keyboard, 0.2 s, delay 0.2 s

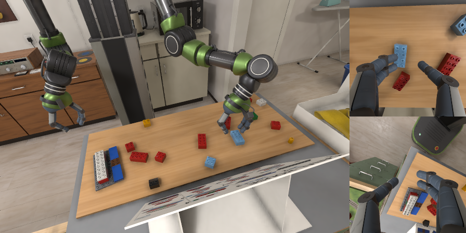R -440 424 494, 0 100 0, 70 0 72, 37, tips 0 -28 146, 12 26 146, -12 27 147. L 183 475 465, 3 100 -5, -99 3 -16, 42, tips 0 30 146, 12 -29 147, -12 -29 147. Camera 547, -6 64 76, 100 9 0

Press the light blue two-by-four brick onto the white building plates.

-
